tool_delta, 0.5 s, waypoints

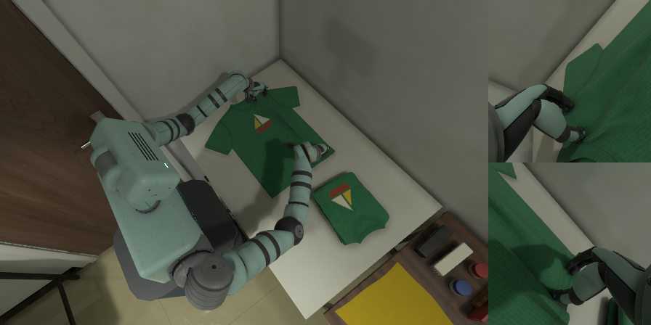R 181 1066 490, 1 100 1, 81 -1 58, 40, tips 12 13 104, 18 66 105, 4 64 105. L -53 1066 821, 0 100 1, -82 0 -58, 39, tips 13 -14 104, 18 -64 105, 4 -65 105. Base. Camera 1859, -11 91 41, 99 12 0

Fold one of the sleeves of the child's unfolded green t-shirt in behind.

R500500504500500500460t505546483i499467490m500478494 L500500504499500500461t504457485i499532490m500520495 B500500500
